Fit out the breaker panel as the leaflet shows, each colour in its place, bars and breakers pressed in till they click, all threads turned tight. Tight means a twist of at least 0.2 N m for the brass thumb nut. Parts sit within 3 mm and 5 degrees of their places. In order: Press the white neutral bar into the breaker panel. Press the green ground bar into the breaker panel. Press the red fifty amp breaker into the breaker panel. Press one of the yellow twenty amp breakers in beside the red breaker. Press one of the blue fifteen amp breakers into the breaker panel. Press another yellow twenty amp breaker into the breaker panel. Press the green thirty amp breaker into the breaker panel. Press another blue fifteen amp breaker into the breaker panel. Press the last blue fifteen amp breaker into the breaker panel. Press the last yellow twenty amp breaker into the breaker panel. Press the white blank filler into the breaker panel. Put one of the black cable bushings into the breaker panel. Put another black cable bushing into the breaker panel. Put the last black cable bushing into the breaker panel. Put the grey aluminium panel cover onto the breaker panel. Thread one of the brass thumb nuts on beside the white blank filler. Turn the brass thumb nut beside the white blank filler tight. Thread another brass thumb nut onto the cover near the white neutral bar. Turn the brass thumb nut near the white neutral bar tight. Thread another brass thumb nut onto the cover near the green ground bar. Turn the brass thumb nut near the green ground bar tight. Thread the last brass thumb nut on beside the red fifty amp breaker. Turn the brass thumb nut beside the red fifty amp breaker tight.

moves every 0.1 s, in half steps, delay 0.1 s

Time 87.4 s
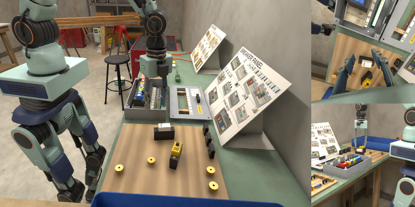C531 R507589394500600501579499562058e447456406

R546496394499452498500
R546498397499452498500e517534435
R546500397497452500500e516540434
R542502402499454498500e517542438
R537510418499460498500e518540450
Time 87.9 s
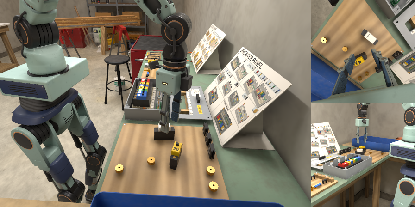C531 R519588366500600501544499590058e452466388

R525520447499474498500
R513522473499486498500
R506516491
R502508499
hold
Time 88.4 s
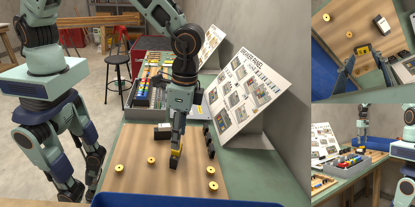C531 R523593358501600501532499595058e455472383

hold
hold
R498520501
R498540501
R500548500
